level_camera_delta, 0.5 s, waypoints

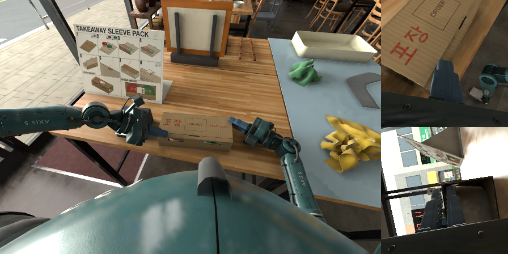R 157 442 374, -83 -4 55, -1 100 5, 8. L -93 427 304, 75 65 16, 21 1 -98, 0. Base. Head 7 52. Camera 507, 0 79 62, 100 0 0

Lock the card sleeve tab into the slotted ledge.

R511500492500500500501 L500502499500500500500 B500500500
